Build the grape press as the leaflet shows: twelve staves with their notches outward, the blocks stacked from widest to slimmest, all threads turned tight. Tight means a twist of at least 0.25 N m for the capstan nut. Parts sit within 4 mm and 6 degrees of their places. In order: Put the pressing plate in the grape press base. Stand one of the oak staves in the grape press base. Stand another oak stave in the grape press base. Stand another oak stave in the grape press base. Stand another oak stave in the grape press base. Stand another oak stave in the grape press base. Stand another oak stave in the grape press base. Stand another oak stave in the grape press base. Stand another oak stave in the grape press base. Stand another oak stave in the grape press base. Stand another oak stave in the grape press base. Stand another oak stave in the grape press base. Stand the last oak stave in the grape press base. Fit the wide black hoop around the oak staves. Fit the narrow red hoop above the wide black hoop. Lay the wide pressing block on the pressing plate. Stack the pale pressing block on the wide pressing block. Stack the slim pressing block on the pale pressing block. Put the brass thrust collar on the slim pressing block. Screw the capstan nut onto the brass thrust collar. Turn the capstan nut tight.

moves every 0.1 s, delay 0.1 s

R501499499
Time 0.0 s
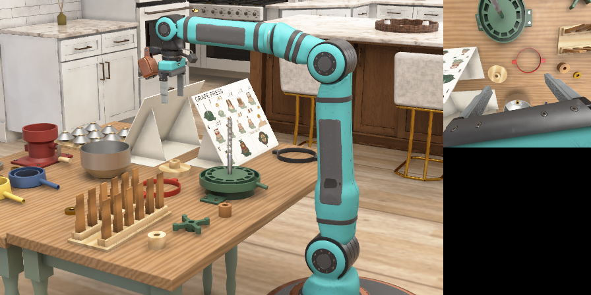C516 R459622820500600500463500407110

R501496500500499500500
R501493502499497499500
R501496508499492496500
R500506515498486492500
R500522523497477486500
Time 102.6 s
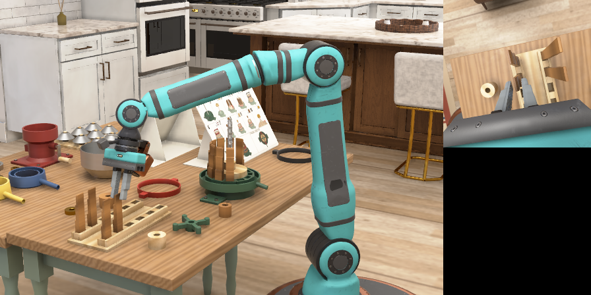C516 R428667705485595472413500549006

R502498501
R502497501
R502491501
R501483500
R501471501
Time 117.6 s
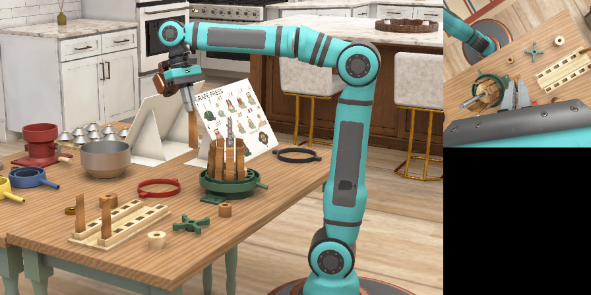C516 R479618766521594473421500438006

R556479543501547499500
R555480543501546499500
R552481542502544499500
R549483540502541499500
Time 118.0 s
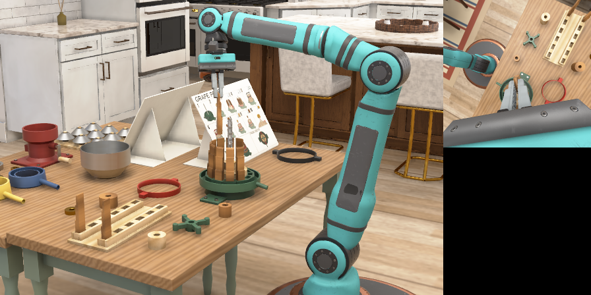C516 R501610783500594466400500499006

R544491536501536499500
R538501531501531499500
R528520524501523499500
R520538516502516499500
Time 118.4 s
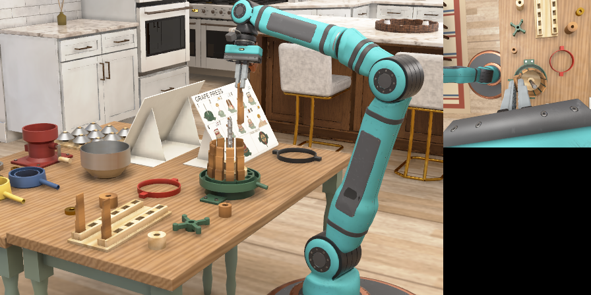C516 R515608794488594468408501538006

R511557509501508499500
R505568504
R502569501
R501565500
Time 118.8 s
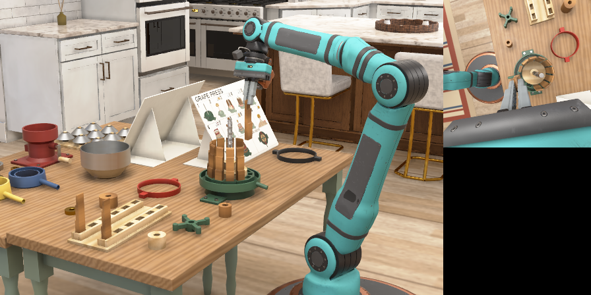C516 R520628798484594471414501551006

R501554500
R501543500
R501530500
R501520500
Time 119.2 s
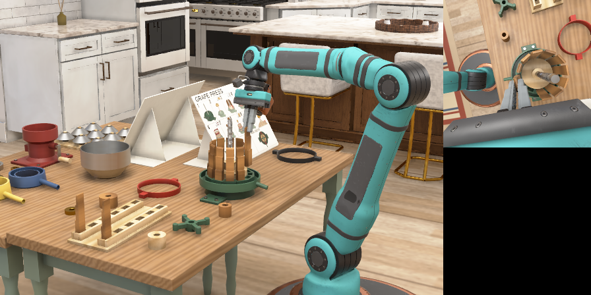C516 R520647799485594471414501551006

R501510500
hold
hold
hold
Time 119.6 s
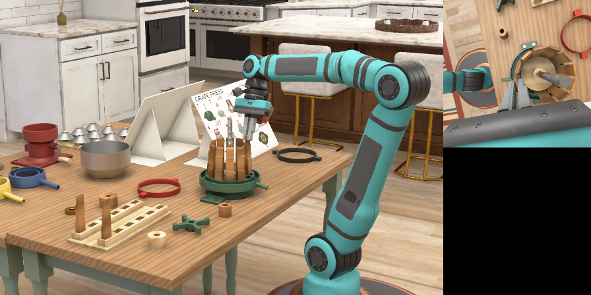C516 R520651799485595472414501551006

hold
hold
hold
R501500499
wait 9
R500501499
R500503499
R500505499
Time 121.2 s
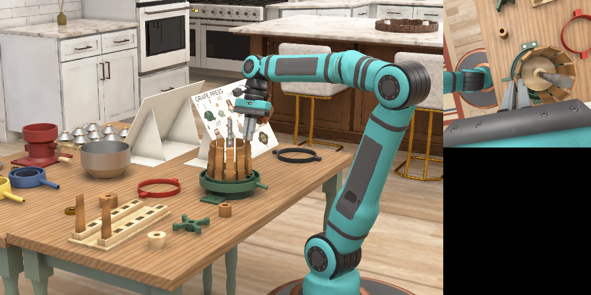C516 R520652798485595472414501551006

R500506499
R500506499
R500506499
R501506499
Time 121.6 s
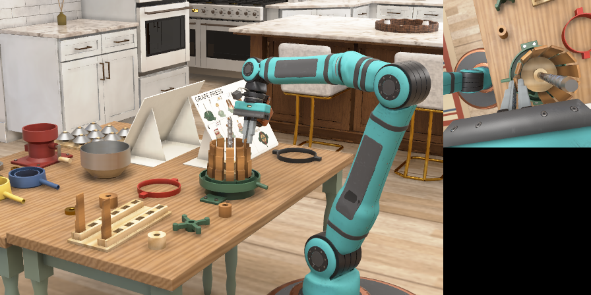C516 R519654798485595471414501551006

R501506500500500501500
R501506500
R501506499
R501506499501500501500
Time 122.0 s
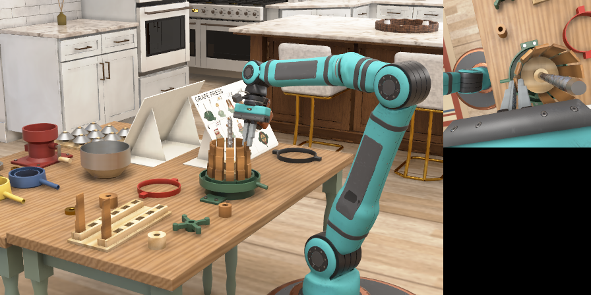C516 R519656798484595472414501551006

R502506499
R502505499
R501504500
hold
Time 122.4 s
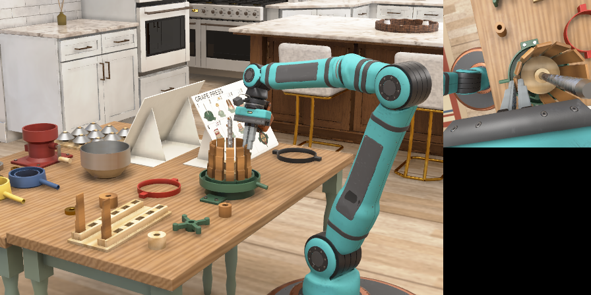C516 R520659798483595472414500551006

hold
hold
R501499499500500500517
hold
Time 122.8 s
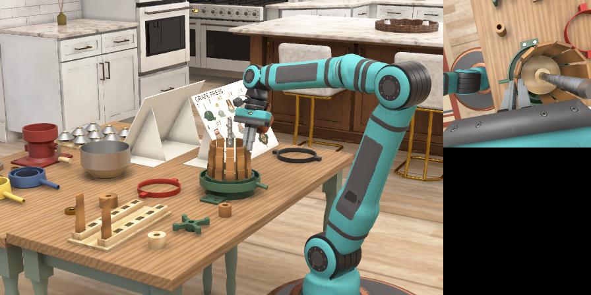C516 R520659798483595472414500551009

hold
hold
R501496500
R501490500
R500478499
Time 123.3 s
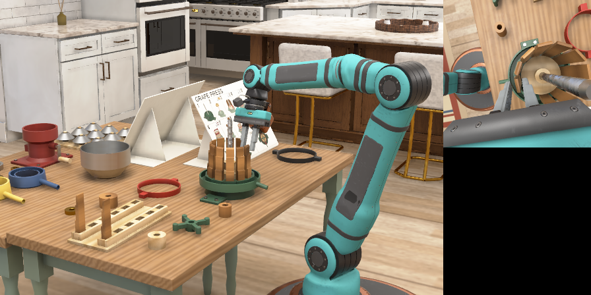C516 R520659798483595472414500551023

R498464497
R492454490
R482452479
R471459468
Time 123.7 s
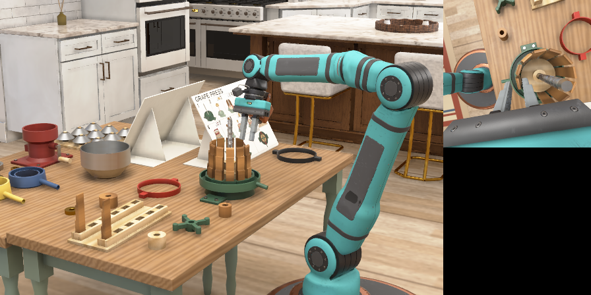C516 R519649797483595472414500551023

R461471458
R456484453
R454495450
R453501449499499501500
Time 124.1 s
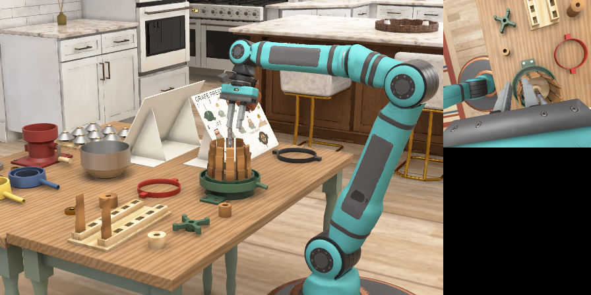C516 R504637782484595473414500551023

R451504447
R449506445
R448507444
R448507443
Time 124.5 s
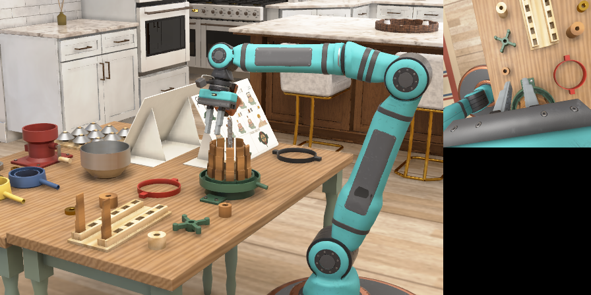C516 R489638766484595473413500550023

R448506443
R448506443499499501500
R448507444
R448507444
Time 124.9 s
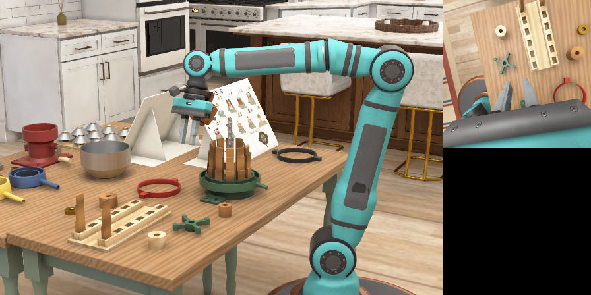C516 R471641746484595473413500550023

R448507444
R448506444
R448506444
R448507444499499501500
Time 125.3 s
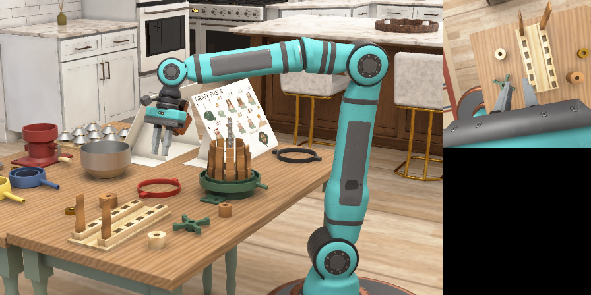C516 R453643726484595473413500549023

R448508444
R449510445
R453516449
R460523456
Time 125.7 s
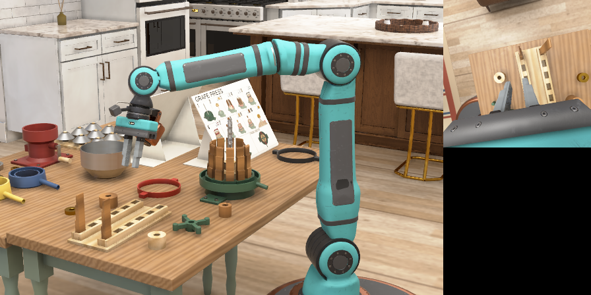C516 R434646706484595472413499548023

R471529469
R482530481
R492525491
R497518497
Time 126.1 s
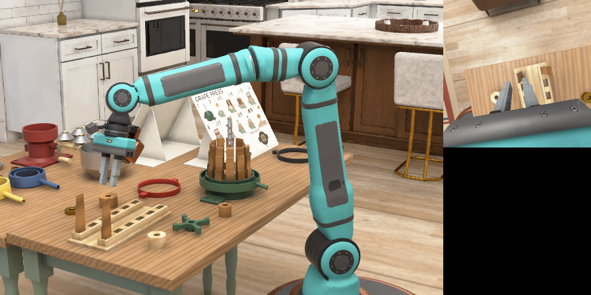C516 R422655694484595472412500548023

hold
R501504501
hold
hold
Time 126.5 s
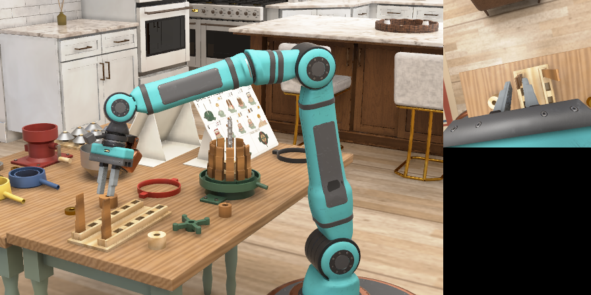C516 R421660693484595472413499548023

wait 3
R501498501
hold
hold
R502502501500499499500
R502507502
R502513502
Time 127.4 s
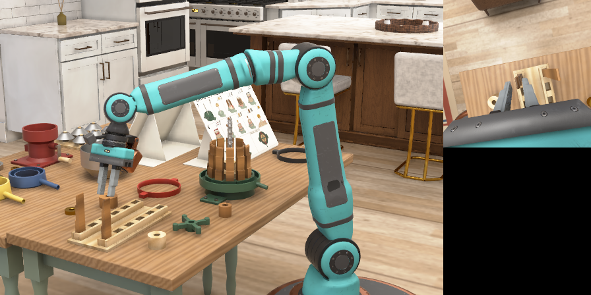C516 R422661693484595472412500548023

R502515502
R502513501
R501509501
hold
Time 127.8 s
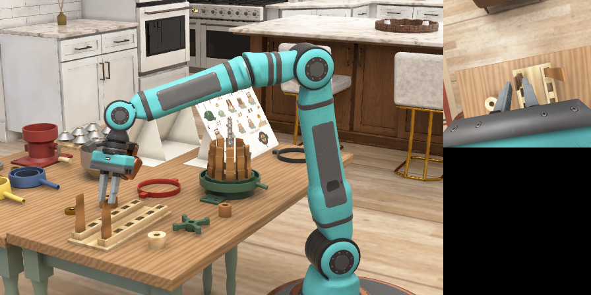C516 R422666693485595472412500548023

R501500501500500500477
hold
hold
hold
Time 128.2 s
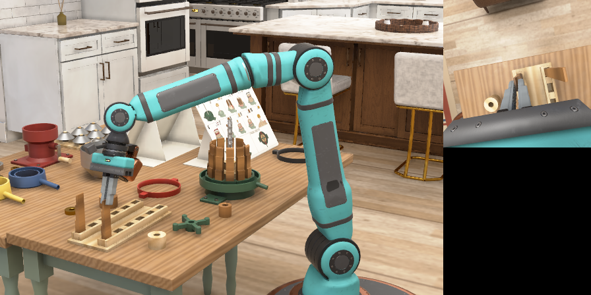C516 R422667693485595472412500548006

R501497500
R502491500
R502482500
R501468500
R502457501
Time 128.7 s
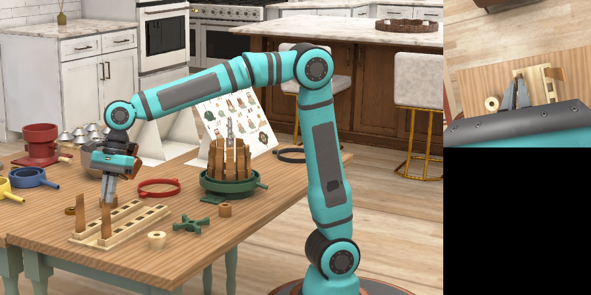C516 R422663693485595472412500548006

R506448506500495500500
R514445513499488500500
R524451524499477500500
R534461533499468500500
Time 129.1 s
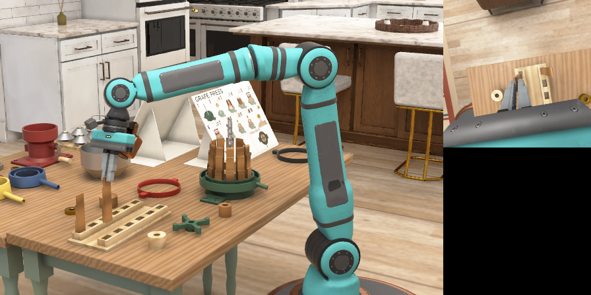C516 R423648695487595471410500543006

R543472542500459500500
R549477548500454500500
R552480552500450500500
R553480554500449500500
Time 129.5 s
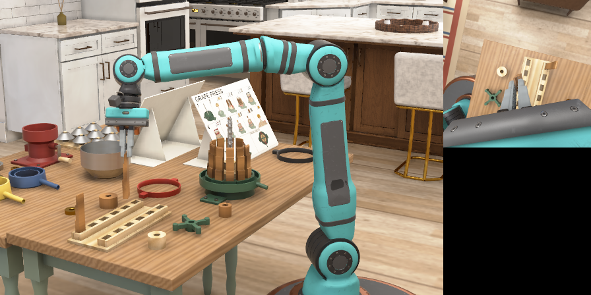C516 R439636711503594467400500492006

R553481554500449500500
R553481555501450499500
R553481555501449499500
R552481556501449499500
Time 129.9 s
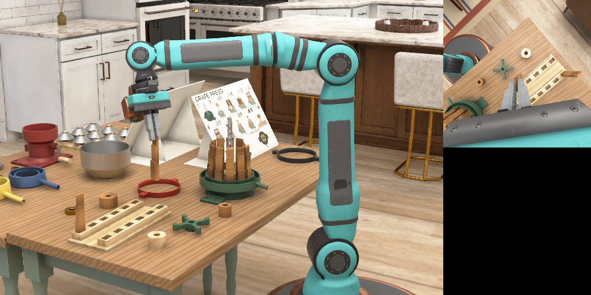C516 R455630727518595473419499441006

R552481556501449500500
R551481557501449500500
R550480557501449500500
R549481557501449499500
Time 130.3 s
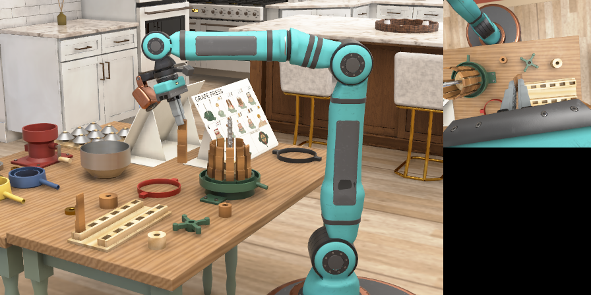C516 R473624747530595489468499405006

R549481557501449499500
R548481557501449499500
R548480557501449500500
R547481556501450500500
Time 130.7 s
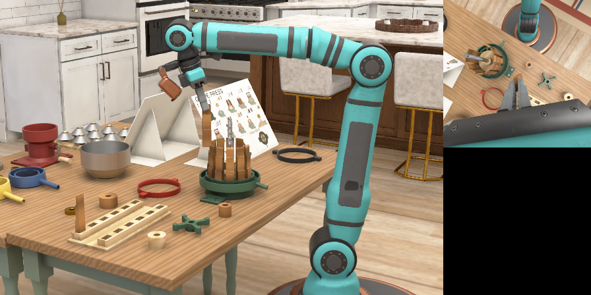C516 R489617767531595509529499404006

R546481556501450500500
R545481555502450500500
R542482552502452500500
R539484547502455500500
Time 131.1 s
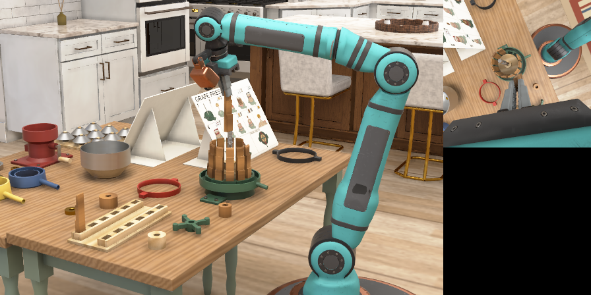C516 R505611787520595524579499439006

R534492541502461500500
R529502534502467500500
R522520525501476500500
R515539517501483500500
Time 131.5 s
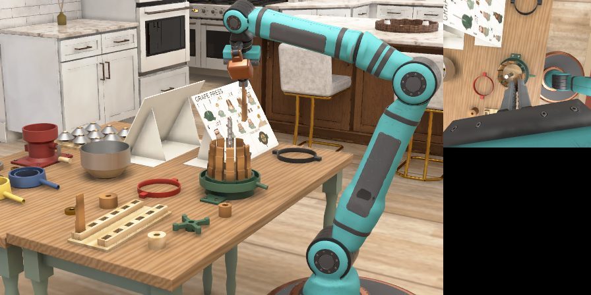C516 R518607802505595531599500484006

R508558510501491500500
R503569504
R501572501
R501567500
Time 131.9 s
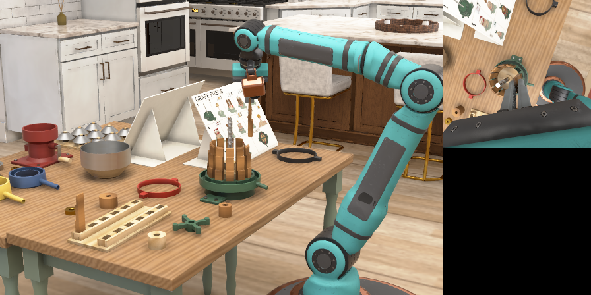C516 R521628807500594533600500499006

R501555500
R501544499
R501530499
R501520499
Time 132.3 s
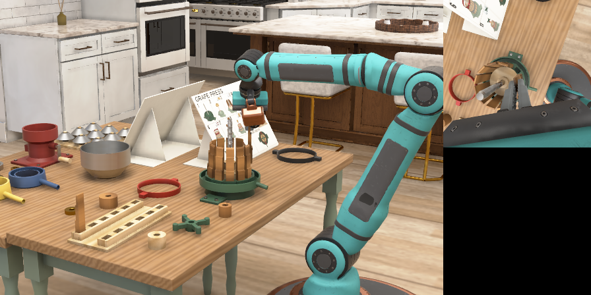C516 R522648807500594533600500499006

R500510500
hold
hold
hold
